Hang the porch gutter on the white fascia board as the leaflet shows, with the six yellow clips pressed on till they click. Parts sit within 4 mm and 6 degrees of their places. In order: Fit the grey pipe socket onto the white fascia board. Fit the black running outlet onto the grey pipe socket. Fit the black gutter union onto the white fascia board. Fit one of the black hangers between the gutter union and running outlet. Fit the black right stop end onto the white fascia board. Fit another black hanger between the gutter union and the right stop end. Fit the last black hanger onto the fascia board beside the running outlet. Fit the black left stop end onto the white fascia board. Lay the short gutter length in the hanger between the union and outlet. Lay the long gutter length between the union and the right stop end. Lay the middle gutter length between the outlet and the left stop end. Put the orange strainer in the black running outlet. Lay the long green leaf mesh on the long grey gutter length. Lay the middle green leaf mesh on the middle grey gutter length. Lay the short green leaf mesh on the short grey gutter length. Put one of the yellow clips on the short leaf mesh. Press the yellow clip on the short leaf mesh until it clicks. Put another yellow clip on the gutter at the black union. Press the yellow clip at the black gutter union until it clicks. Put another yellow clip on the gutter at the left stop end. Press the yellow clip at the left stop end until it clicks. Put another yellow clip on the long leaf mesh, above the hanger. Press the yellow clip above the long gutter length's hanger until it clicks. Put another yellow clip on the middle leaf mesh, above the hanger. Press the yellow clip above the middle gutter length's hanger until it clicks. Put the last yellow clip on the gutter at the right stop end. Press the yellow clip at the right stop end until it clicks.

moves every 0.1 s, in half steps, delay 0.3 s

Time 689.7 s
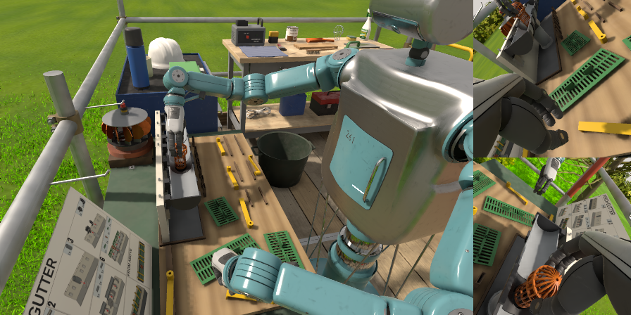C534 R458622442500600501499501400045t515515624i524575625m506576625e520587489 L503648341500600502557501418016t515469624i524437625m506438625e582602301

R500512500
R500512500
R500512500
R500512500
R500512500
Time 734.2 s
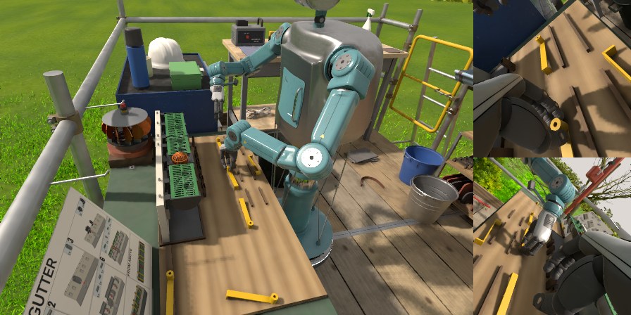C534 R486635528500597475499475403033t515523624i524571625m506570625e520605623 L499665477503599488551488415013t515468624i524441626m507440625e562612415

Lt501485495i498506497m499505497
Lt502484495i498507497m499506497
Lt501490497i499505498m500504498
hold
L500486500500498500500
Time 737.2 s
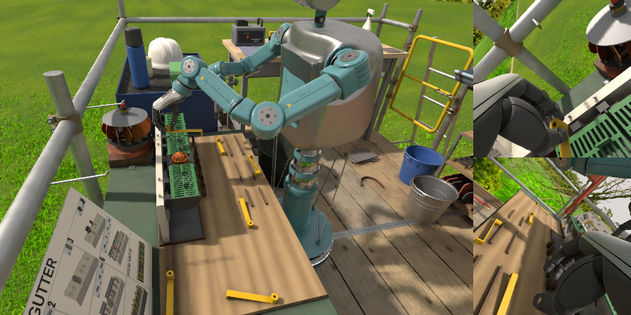C534 R486635528500597475499475403033t515523624i524571625m506570625e520605623 L444613462502600500594498535008t515466624i524443625m506442625e526590434

L493526499499494503500
L500514500
hold
hold
hold
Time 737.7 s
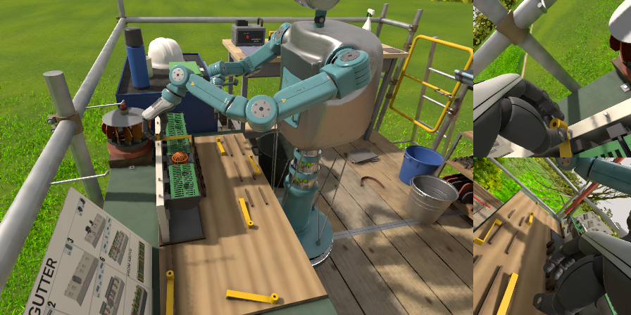C534 R486635528500597475499475403033t515523624i524571625m506570625e520605623 L436621460500600500587500549008t515466624i524443625m506442625e523588442

L498502501498496501500
L499506503496490500500
L500508504496488500500
L499510503
L500512500
L502514499
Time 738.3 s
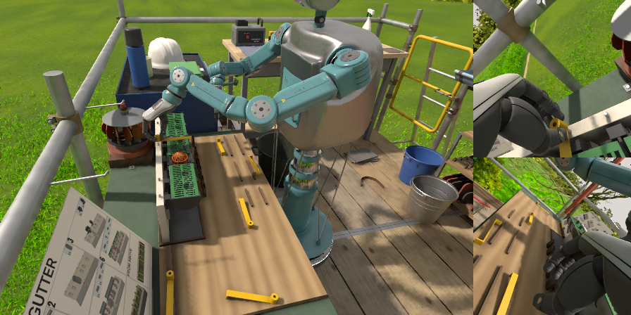C534 R486635528500597475499475403033t515523624i524571625m506570625e520605623 L436622460500600499585501552008t515466624i524443625m506442625e523589443

L500512500
L500510500
L500512500t501487496
hold
hold
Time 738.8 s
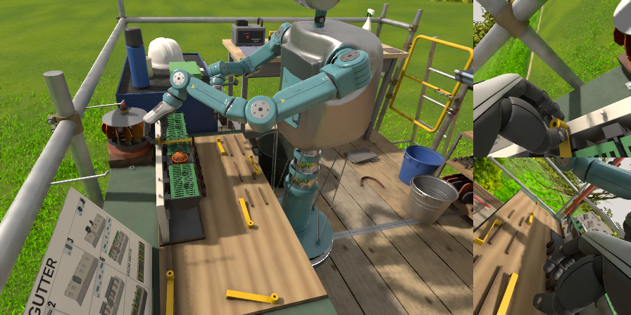C534 R486635528500597475499475403033t515523624i524571625m506570625e520605623 L436625460500600498584501555008t515466624i524443625m506442625e523590444

hold
Lt501493498i499504499m500504499
L500500500t500499500i500501500m500501500
L500498500t500501500i500499500m500499500
Lt500501500i500499500m500498500
Lt500502500i500498500m500498500
L500498500t500502500i500497500m500497500
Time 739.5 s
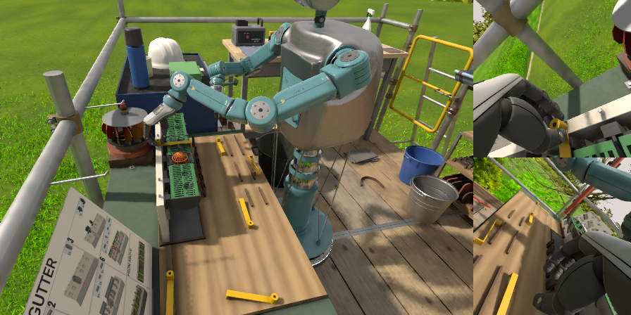C534 R486635528500597475499475403033t515523624i524571625m506570625e520605623 L436626460500600498584501555010t514467624i524442625m506442625e523590445

L500494500t501505500i500492500m500493500
L500488500t501504500
L500472500m500496500
L497462499i500499500
L486474489502500499500
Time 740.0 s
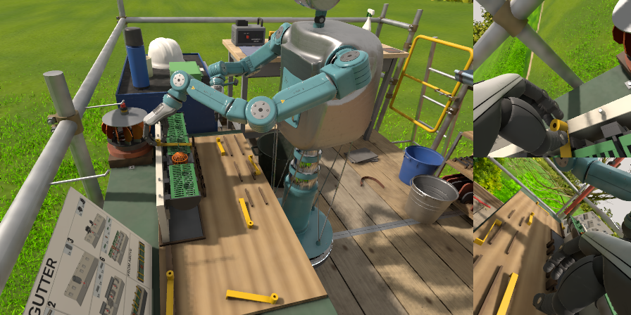C534 R486635528500597475499475403033t515523624i524571625m506570625e520605623 L436625460500600498584501555018t514470624i524438625m506437625e523590445

L476496483504500498500
L480504485
hold
L500500500501500502500
hold
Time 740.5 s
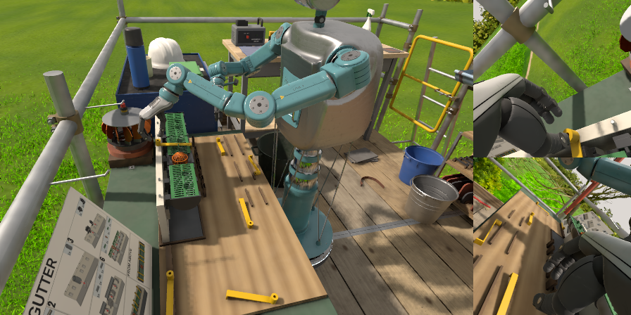C534 R486635528500597475499475403033t515523624i524571625m506570625e520605623 L434620458500600499584500555025t515473624i524433625m506433625e521586445

L500500500
L507498506498500501500
L520494515496500502500
L523500516
L513512509
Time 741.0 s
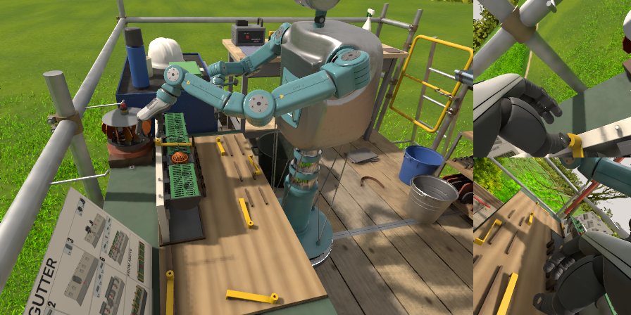C534 R486635528500597475499475403033t515523624i524571625m506570625e520605623 L433620457500600500584500555025t515473624i524433625m506433625e521586445

L504522503499500498500
L500526500
L500524500
L500520500
L498512501
